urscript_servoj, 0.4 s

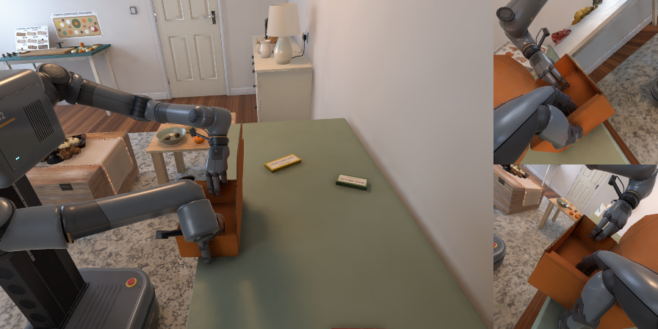R joints 59 47 -60 70 112 -65 -69, 625 -152 797, 0 4 -100, 0 100 4, 72, tips 17 2 123, 27 90 125, 6 90 124, -13 40 66. L joints 50 32 -40 80 81 -77 -49, 615 65 832, 1 5 -100, -2 100 5, 13, tips 16 -41 122, 26 -70 124, 6 -70 123, -14 -43 57. Torso joints 595. Base. Camera 792 -711 1406, -8 84 -53, 100 6 -6
servoj([1.0265, 0.8249, -1.0548, 1.2264, 1.9510, -1.1292, -1.2035]) # right
rq_move(65) # right
set_thumb([0.017, 0.002, 0.123]) # right
set_index([0.027, 0.090, 0.125]) # right
set_middle([0.006, 0.090, 0.124]) # right
set_ring([-0.013, 0.040, 0.066]) # right
servoj([0.8739, 0.5647, -0.7001, 1.3907, 1.4087, -1.3393, -0.8492]) # left
rq_move(221) # left
set_thumb([0.016, -0.041, 0.122]) # left
set_index([0.026, -0.070, 0.124]) # left
set_middle([0.006, -0.070, 0.123]) # left
set_ring([-0.014, -0.043, 0.057]) # left
set_torso([0.595])
set_base([0.000, 0.000, 0.0000])

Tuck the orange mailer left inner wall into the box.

servoj([1.0276, 0.8043, -1.0749, 1.2035, 1.9312, -1.1271, -1.2021]) # right
rq_move(67) # right
set_thumb([0.017, 0.003, 0.124]) # right
set_index([0.028, 0.090, 0.125]) # right
set_middle([0.006, 0.089, 0.125]) # right
set_ring([-0.013, 0.040, 0.065]) # right
servoj([0.9016, 0.5492, -0.7303, 1.3695, 1.3799, -1.3532, -0.8271]) # left
rq_move(216) # left
set_thumb([0.016, -0.040, 0.122]) # left
set_index([0.026, -0.071, 0.124]) # left
set_middle([0.006, -0.071, 0.123]) # left
set_ring([-0.013, -0.042, 0.057]) # left
set_base([0.000, 0.000, -0.0006])
